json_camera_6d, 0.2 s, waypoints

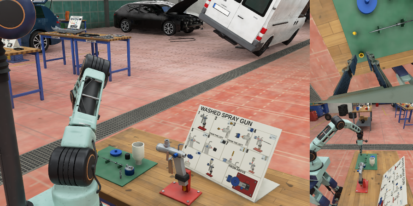R -335 237 1520, 1 95 30, 80 18 -58, 34. Base. Camera 743, 0 -95 -31
{"arm": {"position": [-0.335, 0.237, 1.520], "rotation": [0.606, -0.246, 0.757, 0.795, 0.177, -0.580], "gripper": 0.034}, "base": [0.000, 0.000, 0.000]}

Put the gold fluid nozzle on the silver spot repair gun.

{"arm": {"position": [-0.335, 0.250, 1.523], "rotation": [0.606, -0.247, 0.756, 0.795, 0.178, -0.580], "gripper": 0.034}, "base": [0.000, 0.000, 0.000]}
